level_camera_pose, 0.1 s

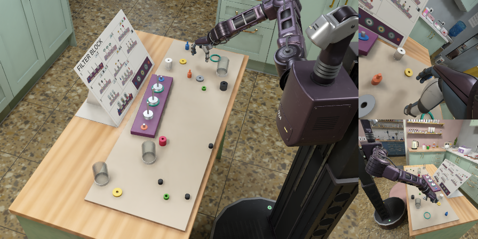R 134 1094 1390, 0 100 0, -73 0 68, 61, tips 12 2 105, 20 76 106, 5 76 105, -8 34 55, -18 33 50. Base. Camera 1168, 3 74 68, 100 -4 0
R533774598500600500427500568061t500500500i500500500m500500500r500500500l500500500 B500500500

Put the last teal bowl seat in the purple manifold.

R543777606500600500431500573061i500501500m500501500l500500499
